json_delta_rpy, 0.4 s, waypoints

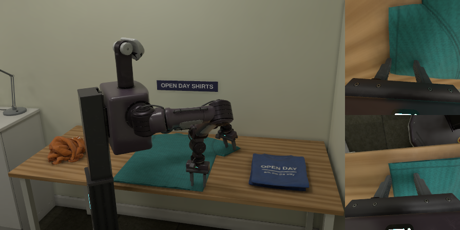R 362 -62 22, 0 0 -100, -82 57 0, 51. L 712 255 23, 28 12 -95, -39 92 0, 50. Base. Camera -227 -1483 938, 30 89 -33, 94 -33 -5

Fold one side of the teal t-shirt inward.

{"right": {"position": {"x": -4.5, "y": 2.6, "z": -1.2}}, "left": {"position": {"x": -2.4, "y": 3.4, "z": -1.7}}, "base": {"forward": -0.2, "left": -0.1, "turn_left": 0.0}}
